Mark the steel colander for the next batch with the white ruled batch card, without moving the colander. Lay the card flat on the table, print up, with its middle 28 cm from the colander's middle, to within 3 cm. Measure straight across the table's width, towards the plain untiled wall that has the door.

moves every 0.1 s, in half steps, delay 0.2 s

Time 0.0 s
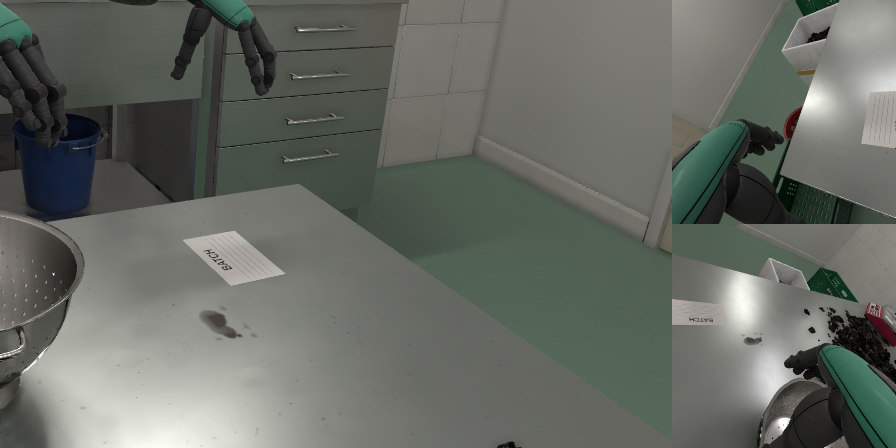C524 R430574452500600500599500485096t515488623i521606624m504606625r487607622l472604602e344575425 L472584540500600500401500516096t515512623i521394624m504394625r487393622l472396602e424567620

hold
Lt507496501i500497499m500499500
Lt537473501i501491496m500491499r500496499
Lt558443487i503475486m500478495r498487495l497496497
Lt551418467i505470479m500461483r496472485l494491493
Lt511411453i505470475m500464479r496469480l490484486
Lt486437463i503484485r497478484l491484485
Li501492491m500491491r498489489l493487486
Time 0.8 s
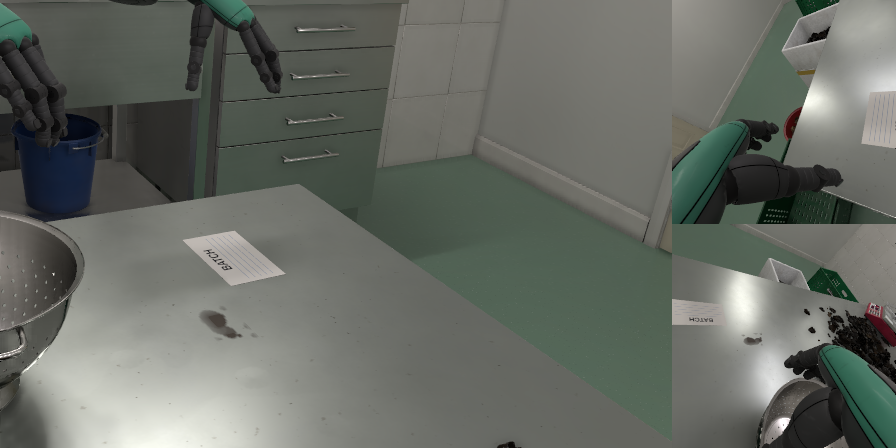C524 R430574452500600500599500485096t515488623i521606624m504606625r487607622l472604602e344575425 L472584540500600500401500516075t574461613i524373613m504371620r486379616l470394601e424567620

Lt487489495r499496495l497495493
Lt492496499i500497496
L496508491500504500500t495497499l499498497
L491520476498512498500t497498499
L487536456498522498500
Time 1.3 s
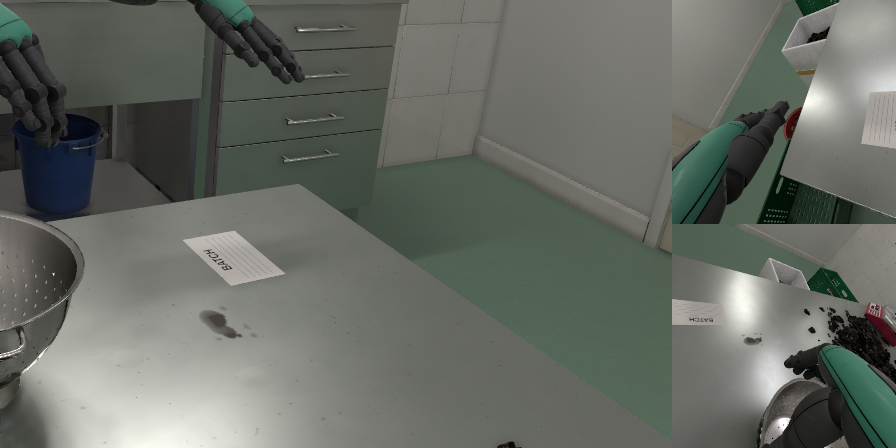C524 R430574452500600500599500485096t515488623i521606624m504606625r487607622l472604602e344575425 L472584540500600500401500516029t558398576i526360601m504347602r482356598l461380589e424567620

L483550441499528496500
L481562435497532495500
L479572434495536493500
L480580441495538493500t501500500
L483584445495538493500e493538494
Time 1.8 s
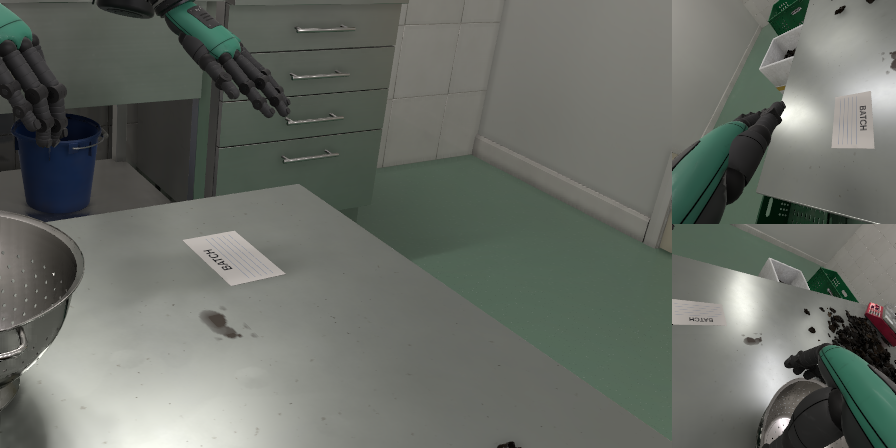C524 R430574452500600500599500485096t515488623i521606624m504606625r487607622l472604602e344575425 L469594528502600499406503535028t556396575i526359600m504347602r482356598l461380589e424573617

L485584452497536495500t501500500
L488582461497532495500t499500500
L490574469497526495500
L492564478497518495500t499500500
L495548487496510497500
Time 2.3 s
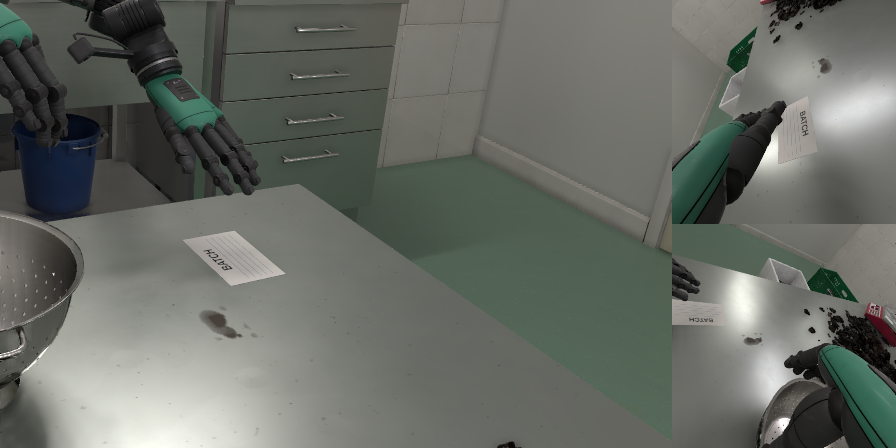C524 R430574452500600500599500485096t515488623i521606624m504606625r487607622l472604602e344575425 L464615515506600495422508563028t556396575i526359600m504347602r482356598l461380588e422583615

L498536491
L499520496
hold
hold
hold
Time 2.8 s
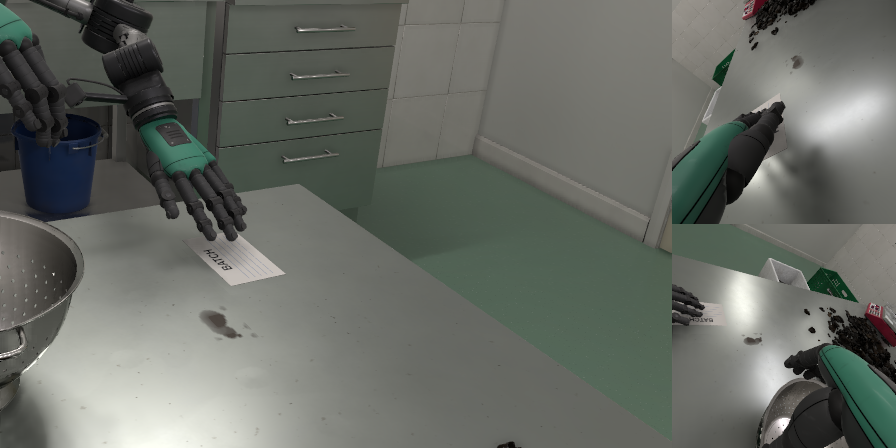C524 R430574452500600500599500485096t515488623i521606624m504606625r487607622l472604602e344575425 L463627511507599493429510569028t555396575i526359600m504347602r482356598l461380588e420589614

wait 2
L500502500
L500506500
L500510500
L500512500
L500512500
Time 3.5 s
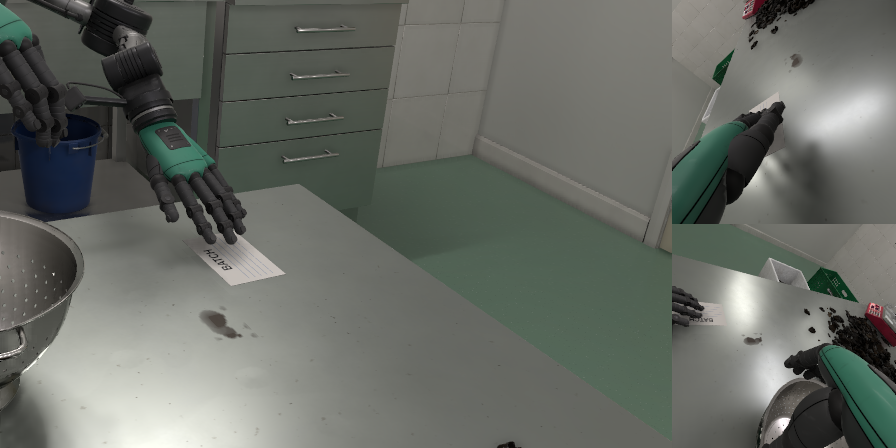C524 R430574452500600500599500485096t515488623i521606624m504606625r487607622l472604602e344575425 L463628511507599493429510569028t555396575i526359600m504347602r482356598l461379588e420589614

L500512500
L500512500
L498512500
L498510500e502498500
L500510500
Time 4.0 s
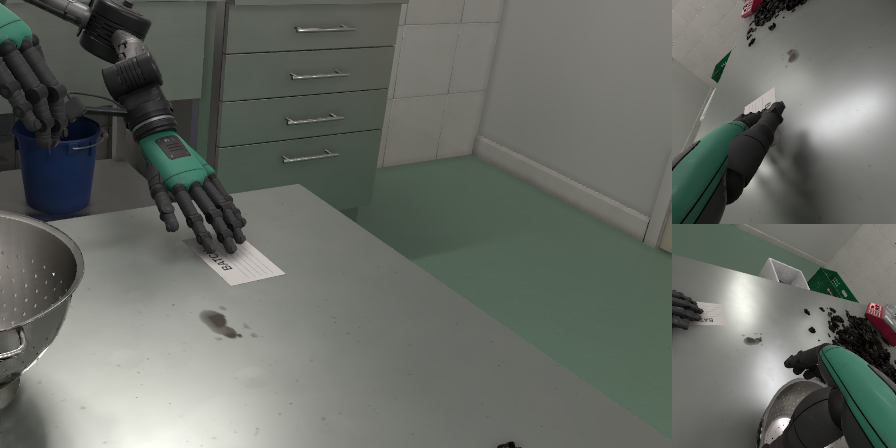C524 R430574452500600500599500485096t515488623i521606624m504606625r487607622l472604602e344575425 L463632511507599493429510569028t555396575i526359600m504347602r482356598l460379588e419591614

L500512500m501500500
L500514502
L500496502i501498497
Li501498497m501502503
hold
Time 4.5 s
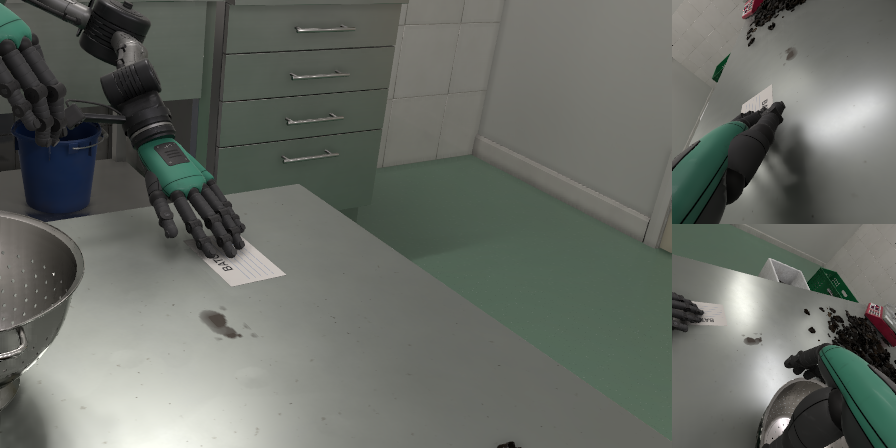C524 R430574452500600500599500485096t515488623i521606624m504606625r487607622l472604602e344575425 L463633511508599492429512569030t555396575i526357598m504345600r482355597l460379588e419591614

Li500499499m500501501
Lm500501500
hold
L500504490i500499498m500501501
L502508472m499501502
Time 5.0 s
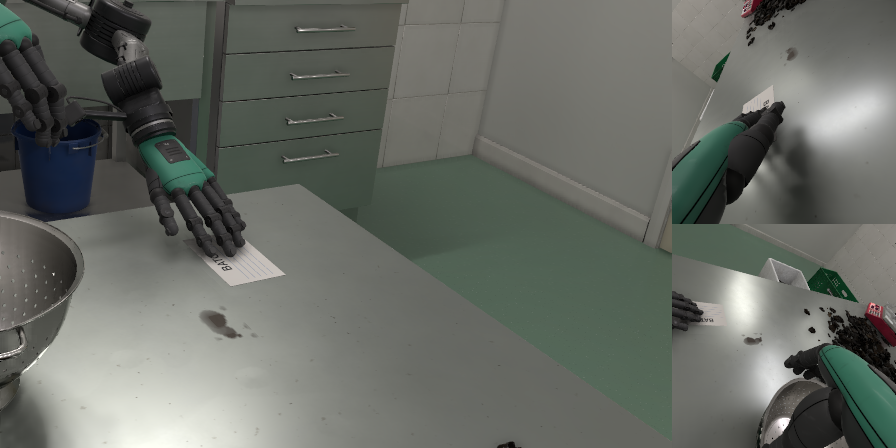C524 R430574452500600500599500485096t515488623i521606624m504606625r487607622l472604602e344575425 L463632511508599492429511569029t555396575i527358599m505346601r482355597l460379588e419591614

L502510449l500498497
L502508429i501498498
L504508411i501498497
L506506401m501503504
L506506401i501499498e491472394
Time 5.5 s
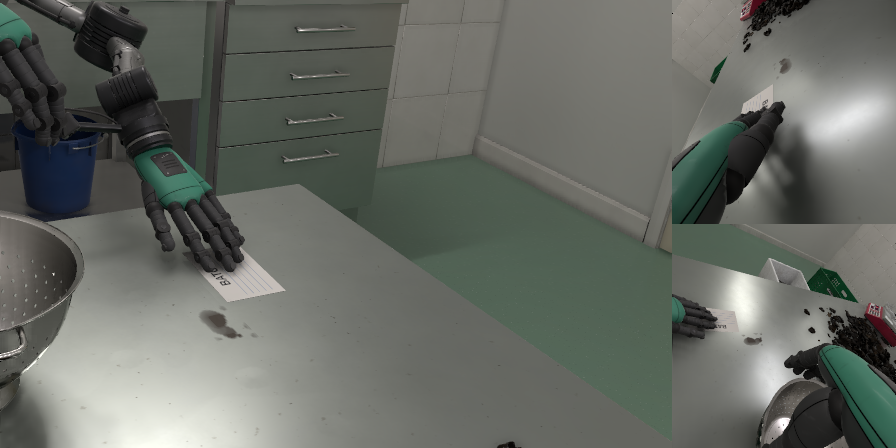C524 R430574452500600500599500485096t515488623i521606624m504606625r487607622l472604602e344575425 L464633499508599492429512569030t555396575i526357598m504345600r482355597l461379588e420591605

L502506411i502499498e492456402
L503506427i502499497m501503503r500501501e488454418
L503504447i502499497m501503504e485468434
L503504468i502499497m501504504r500501502e487484456
Li502499496m501505505r500501502
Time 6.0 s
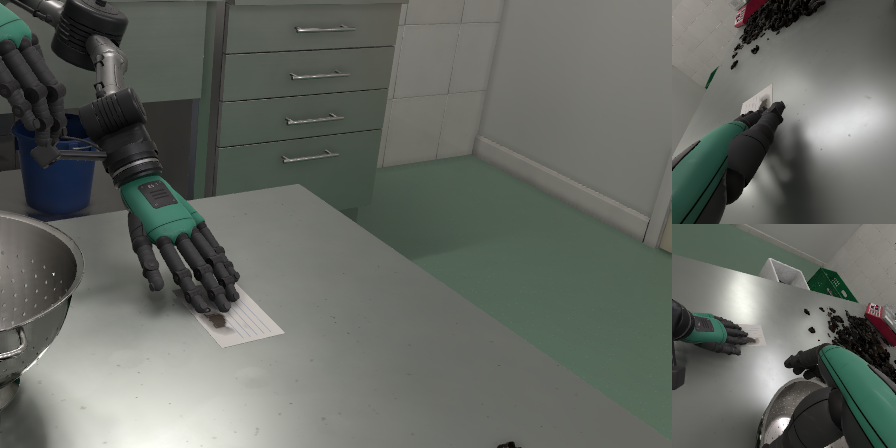C524 R429574452500600500599500485096t515488623i521606624m504606625r487607622l472604602e344575425 L465633477509599492429512569031t555396575i526357597m504344599r482355597l461379588e418584581

Li502498495m501506506r500501501
Lr500500501
Li499500500
L500494502i499500502
L500474502m502506507r500501501
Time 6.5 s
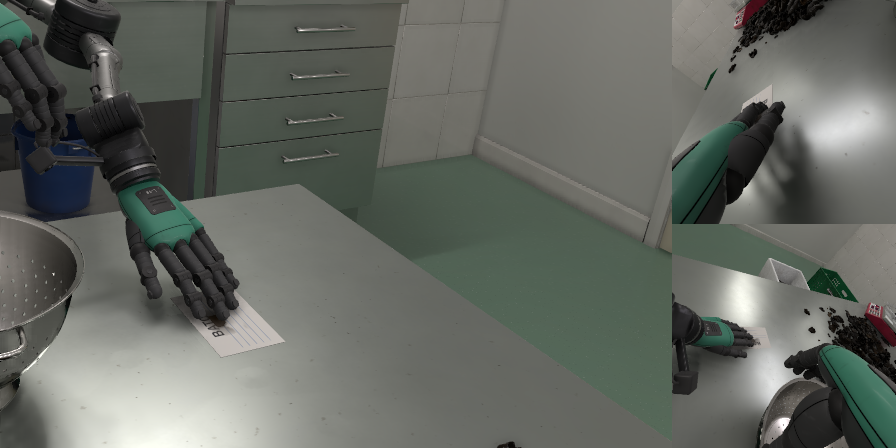C524 R430574452500600500599500485096t515488623i521606624m504606625r487607622l472604602e344575425 L465633474509599492429512569031t555396575i528355593m504345600r482355597l461379588e416582576

L495448505i499501502m502506507r500501500e513466509
L489424512m500501502r500500499e520448521
L481412523m499497497e524448533
L473410533m499496496r500499499e522456543
L465416540e521464549
